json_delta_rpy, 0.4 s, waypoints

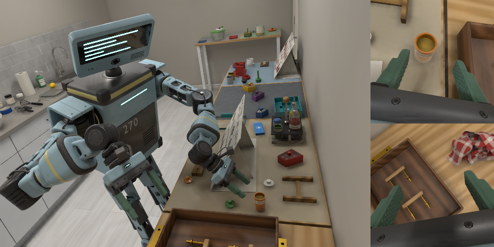R 518 -437 1198, 63 -13 -77, -19 -98 1, 90. L 610 -64 967, 72 11 -68, 15 -99 -1, 64. Base. Camera 960 -802 1682, -54 71 -45, 84 52 -17

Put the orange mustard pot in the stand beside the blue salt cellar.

{"right": {"position": {"x": -0.1, "y": -0.1, "z": 0.0}}, "left": {"position": {"x": 48.6, "y": 19.5, "z": -46.3}, "rotation": {"roll": -0.1, "pitch": -0.2, "yaw": -0.2}}, "base": {"forward": -0.1, "left": 0.1, "turn_left": 0.0}}
